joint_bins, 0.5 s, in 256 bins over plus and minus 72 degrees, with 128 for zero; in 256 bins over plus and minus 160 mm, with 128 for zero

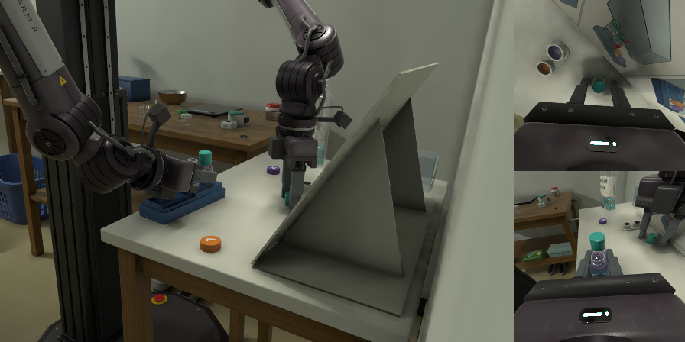R joints 27 34 -111 61 22 43 -144, 262 -40 47, 6 95 -31, 100 -7 0, 26. L joints 29 9 -63 53 -48 -49 -40, 408 34 16, 0 0 -100, 66 -75 0, 42. Torso joints 931. Base. Camera 691 -599 289, -47 83 -31, 86 51 5

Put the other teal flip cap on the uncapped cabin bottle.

128 128 128 128 128 128 128 1 128 128 128 127 128 128 128 0 128 128 128 128
